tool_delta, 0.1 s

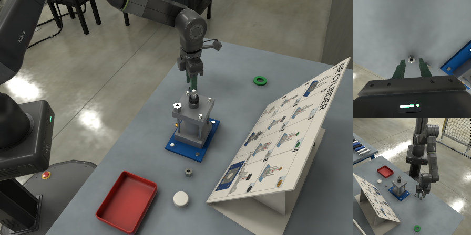R 27 618 697, 0 100 0, 29 0 -96, 36. Base. Camera 660, -3 76 65, 100 4 0

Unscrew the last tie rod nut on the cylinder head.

R484514475500500526495 B500500500
